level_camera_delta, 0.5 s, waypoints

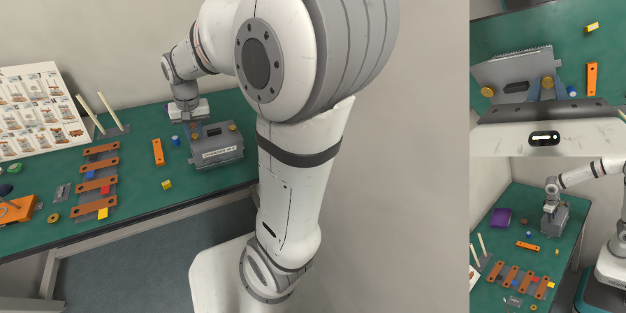R -131 431 451, -1 100 0, -97 0 -25, 24. Camera 555, 0 77 64, 100 0 0

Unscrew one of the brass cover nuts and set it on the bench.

R499499501501363499476
